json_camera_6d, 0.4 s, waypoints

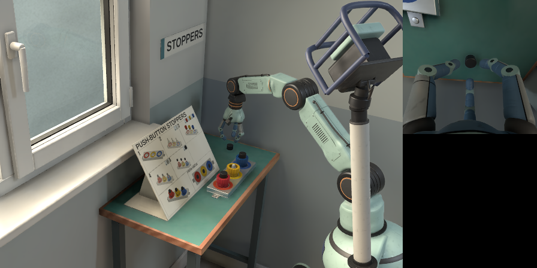R 134 13 2087, -8 88 48, -64 -41 65, 43, tips 0 -29 147, 26 15 147, -26 15 147. Base. Camera 997, 5 -89 -44
{"arm": {"position": [0.134, 0.013, 2.087], "rotation": [-0.768, 0.251, -0.589, -0.635, -0.412, 0.653], "gripper": 0.043, "thumb": [0.000, -0.029, 0.147], "index": [0.026, 0.015, 0.147], "middle": [-0.026, 0.015, 0.147]}, "base": [0.000, 0.000, 0.000]}

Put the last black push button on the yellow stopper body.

{"arm": {"position": [0.133, 0.021, 2.098], "rotation": [-0.768, 0.249, -0.590, -0.638, -0.371, 0.674], "gripper": 0.043, "thumb": [0.000, -0.030, 0.147], "index": [0.026, 0.015, 0.147], "middle": [-0.026, 0.014, 0.147]}, "base": [0.000, 0.000, 0.000]}
